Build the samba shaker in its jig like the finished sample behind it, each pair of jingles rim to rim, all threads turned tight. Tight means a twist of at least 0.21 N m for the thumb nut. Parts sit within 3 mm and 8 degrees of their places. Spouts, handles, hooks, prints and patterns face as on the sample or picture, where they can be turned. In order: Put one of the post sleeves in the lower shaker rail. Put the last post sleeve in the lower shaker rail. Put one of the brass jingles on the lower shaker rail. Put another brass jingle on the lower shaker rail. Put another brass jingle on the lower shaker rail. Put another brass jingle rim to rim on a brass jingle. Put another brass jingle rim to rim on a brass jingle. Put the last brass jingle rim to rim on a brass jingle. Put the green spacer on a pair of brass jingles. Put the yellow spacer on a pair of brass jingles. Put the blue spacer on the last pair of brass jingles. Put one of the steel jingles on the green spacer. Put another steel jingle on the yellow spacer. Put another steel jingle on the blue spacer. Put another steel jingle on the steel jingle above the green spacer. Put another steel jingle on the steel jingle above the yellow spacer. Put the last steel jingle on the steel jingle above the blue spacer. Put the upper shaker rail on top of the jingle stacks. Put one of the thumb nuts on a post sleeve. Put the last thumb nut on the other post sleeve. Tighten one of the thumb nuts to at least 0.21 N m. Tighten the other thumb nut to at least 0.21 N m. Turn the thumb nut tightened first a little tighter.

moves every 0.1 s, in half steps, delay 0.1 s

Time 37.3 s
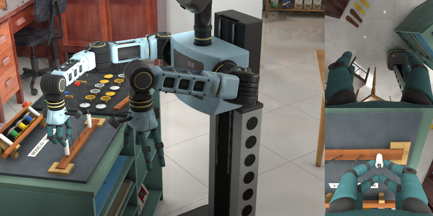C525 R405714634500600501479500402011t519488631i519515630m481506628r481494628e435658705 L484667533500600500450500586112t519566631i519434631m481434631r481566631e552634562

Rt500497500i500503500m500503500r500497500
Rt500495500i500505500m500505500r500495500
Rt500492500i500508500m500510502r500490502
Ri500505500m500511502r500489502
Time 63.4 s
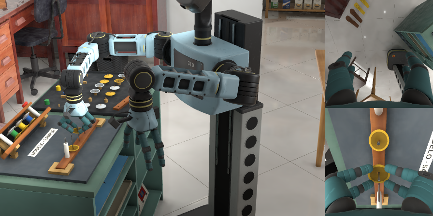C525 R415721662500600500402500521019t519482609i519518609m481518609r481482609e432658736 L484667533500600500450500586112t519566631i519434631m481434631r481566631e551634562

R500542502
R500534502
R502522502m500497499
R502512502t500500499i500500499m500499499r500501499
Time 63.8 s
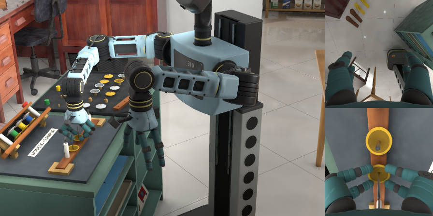C525 R415728662500600500402500521019t519482609i519518609m481518609r481482609e432661735 L483667533500600500450500586112t519566631i519434631m481434631r481566631e551634562

Rt500496500i500503500m500503500r500497500
Rt500494500i500506500m500506500r500494500
Rt500493500i500507500
Rt500496500i500505500
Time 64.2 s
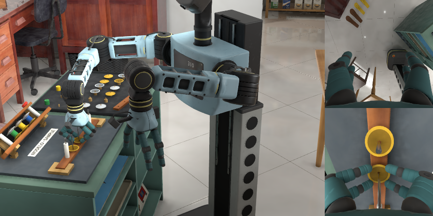C525 R415730661500600500402500521024t519479609i519520609m481520609r481480609e432662735 L484667533500600500450500586112t519566631i519434631m481434631r481566631e551634562

Ri500502500
hold
R500496502
R500486502
R500476502
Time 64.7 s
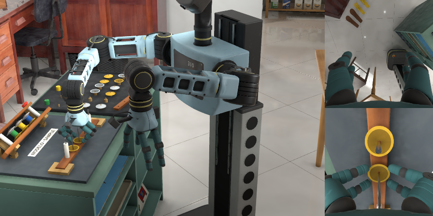C525 R415730661500600500402500521033t519475609i519524609m481524609r481476609e432662735 L484667533500600500450500586112t519566631i519434631m481434631r481566631e551634562

R500478502
R502486502
hold
hold
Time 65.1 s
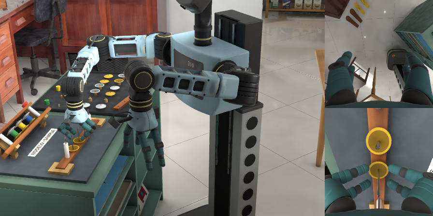C525 R415727662500600500402500521033t519475609i519524609m481524609r481476609e432660736 L484667533500600500450500586112t519566631i519434631m481434631r481566631e551634562

hold
R500490502
R500480502
R500460502
R503442504
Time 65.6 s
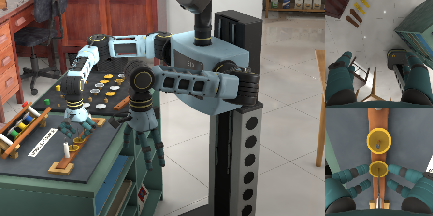C525 R415725662500600500402500521033t519475609i519524609m481524609r481476609e432660736 L483667533500600500450500586112t519566631i519434631m481434631r481566631e551634562

R503424514
R507416531
R513428571e513472565
R521448612e527480603
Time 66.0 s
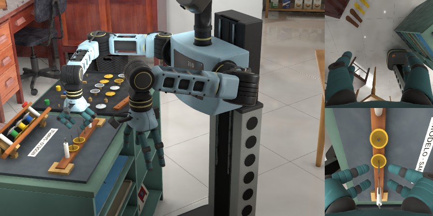C525 R416714663500600500402500521033t519475609i519524609m481524609r481476609e432656738 L484667533500600500450500586112t519566631i519434631m481434631r481566631e551634562

R526472644e546490633
R529488659
R530498663
R530502665
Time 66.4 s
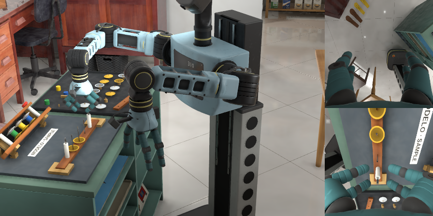C525 R419707684499600499402499521033t519475609i519524609m481524609r481476609e439654759 L484667534500600500450500586112t519566631i519434631m481434631r481566631e551634562

R530508665
R530514665
R530518663
R530520665
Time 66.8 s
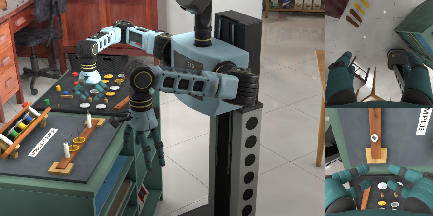C525 R424708711499600499402499521033t519475609i519524609m481524609r481476609e457658781 L483667534500600500450500586112t519566631i519434631m481434631r481566631e551634562

R530518665
R532518665
R532518663
R532520663
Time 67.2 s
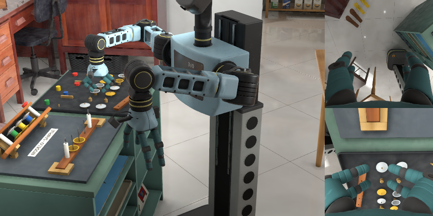C525 R428711739500600499402500521033t519475609i519524609m481524609r481476609e482662794 L483667534500600500450500586112t519566631i519434631m481434631r481566631e551634562

R530520665e622508507
R530520665
R530520665
R532522665
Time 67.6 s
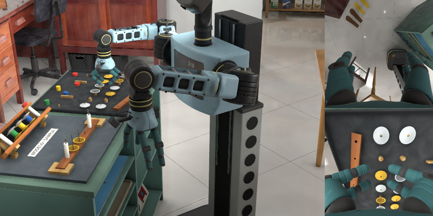C525 R433714766500600499402500521033t519475609i519524609m481524609r481476609e503663796 L483667534500600500450500586112t519566631i519434631m481434631r481566631e551634562

R532520663e553504491
R531520657
R528520643
R524524626
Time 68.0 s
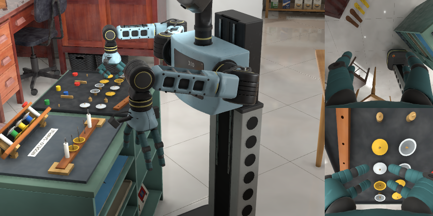C525 R437718793500600499402500521033t519475609i519524609m481524609r481476609e514663795 L484667534500600500450500586112t519566631i519434631m481434631r481566631e551634562

R521530600
R515536574
R511536545
R507530523
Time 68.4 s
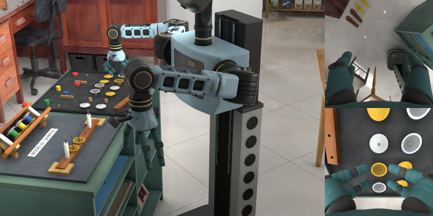C525 R441723811500600499402500521033t519475609i519524609m481524609r481476609e515663795 L483667534500600500450500586112t519566631i519434631m481434631r481566631e551634562

R504518507
R502508502
hold
hold
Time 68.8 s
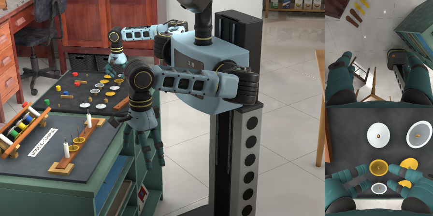C525 R441727814500600500402500521033t519475609i519524609m481524609r481476609e515664795 L483667534500600500450500586112t519566631i519434631m481434631r481566631e551634562

hold
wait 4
R502510498
R504520497
R502526498e502516498
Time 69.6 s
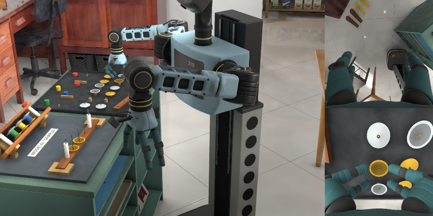C525 R441728813500600500402500521033t519475609i519524609m481524609r481476609e515664795 L483667534500600500450500586112t519566631i519434631m481434631r481566631e551634562

R502526500e500516498
R502520500e496508501
R502514500e498502500
hold
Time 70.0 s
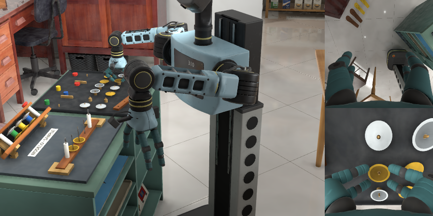C525 R441732813500600500402500521033t519475609i519524609m481524609r481476609e515666795 L483667534500600500450500586112t519566631i519434631m481434631r481566631e551634562

hold
hold
Rt500505500i500495500m500495500r500505500
hold
Rt500505500i500495500m500495500r500505500
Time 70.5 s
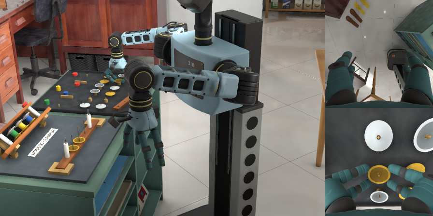C525 R441732813500600500402500521031t519476609i519524609m481524609r481476609e514666795 L483667534500600500450500586112t519566631i519434631m481434631r481566631e551634562

Rt500505500i500495500m500495500r500505500
Rt500503500i500497500m500497500r500503500
Rt500502499i500497499m500497499r500503499
Rt500502499i500497499m500497499r500503499
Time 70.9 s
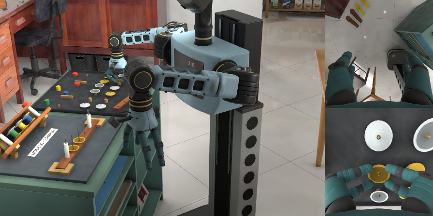C525 R441732813500600500402500521020t519482609i519518609m481518609r481482609e515666795 L483667534500600500450500586112t519566631i519434631m481434631r481566631e551634562

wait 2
R502494500
R502484500
R502468500
R501454494
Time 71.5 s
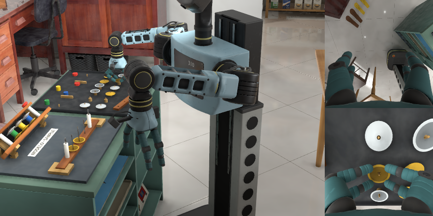C525 R441731813500600500402500521019t519482609i519518609m481518610r481482609e515666795 L483667534500600500450500586112t519566631i519434631m481434631r481566631e551634562

R496448470
R493450444
R488460413e498498500
R483470389
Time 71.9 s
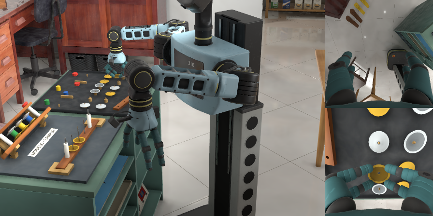C525 R440724809500600500402500521019t519482609i519518609m481518610r481482609e515663795 L483667534500600500450500586112t519566631i519434631m481434631r481566631e551634562

R479476370
R478478355
R476478346e451500508
R475478342e437504509
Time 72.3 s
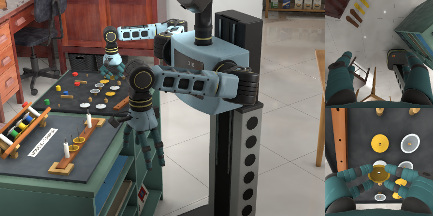C525 R437719789500600501402500521019t519482609i519518609m481518610r481482609e513663795 L483667534500600500450500586112t519566631i519434631m481434631r481566631e551634562

R475478342e418502507
R476478344e403496504
R475478342e387496497
R475478342
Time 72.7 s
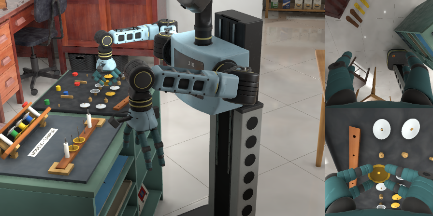C525 R433715762500600501402500521019t519482609i519518609m481518610r481482609e501663797 L483667534500600500450500586112t519566631i519434631m481434631r481566631e551634562

R475478342
R477478341
R477478339
R475476340
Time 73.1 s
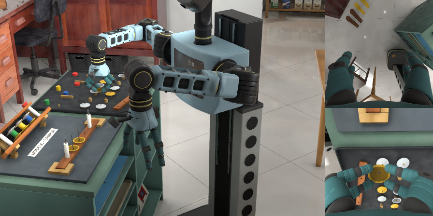C525 R428711732500600501402500521019t519482609i519518609m481518610r481482609e472659791 L483667534500600500450500586112t519566631i519434631m481434631r481566631e551633562

R475478340
R475478342
R478482343
R477488350
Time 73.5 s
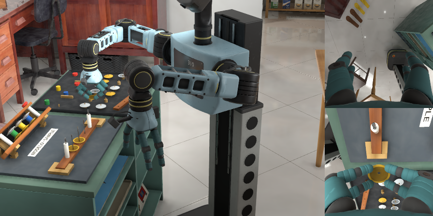C525 R424708709500600501402500521019t519482609i519518609m481518610r481482609e454656779 L483667534500600500450500586112t519566631i519434631m481434631r481566631e551633562

R480496363
R483504379e439490392
R487516407e458496415
R490528435e472502436
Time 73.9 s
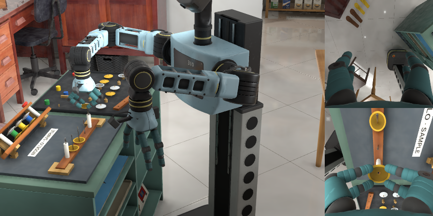C525 R420707685501600501402500521019t519482609i519518609m481518610r481482609e439654759 L483667533500600500450500586112t519566631i519434631m481434631r481566631e551633562

R495532464e487504468
R497530484
R499518496
hold
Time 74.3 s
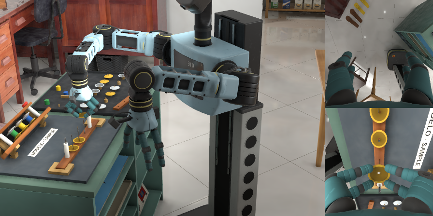C525 R419712677500600501402500521019t519482609i519518609m481518610r481482609e436654751 L483667533500600500450500586112t519566631i519434631m481434631r481566631e551634562

hold
hold
R500502502
R498504502
R499506504
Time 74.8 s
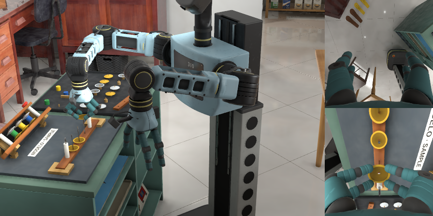C525 R419713677500600500402500521019t519482609i519518609m481518610r481482609e435655751 L484667533500600500450500586112t519566631i519434631m481434631r481566631e551634562

R500510502
R502516502
R502522502
R500530502
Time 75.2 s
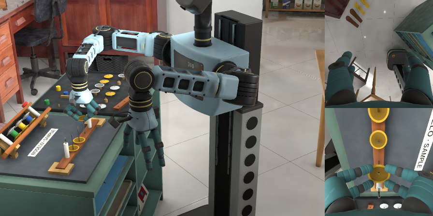C525 R419715677500600500402500521019t519482609i519518609m481518610r481482609e435655751 L483667534500600500450500586112t519566631i519434631m481434631r481566631e551634562

R500538502
R500544502
R502544502
R502546502
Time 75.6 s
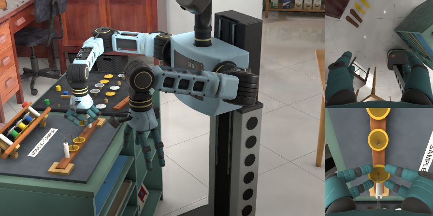C525 R418721677500600500402500521019t519482609i519518609m481518610r481482609e435657751 L483667534500600500450500586112t519566631i519434631m481434631r481566631e551634562

R502542502
R502534502
R502522502m500497498
Rt500499500i500499499m500499499r500501499
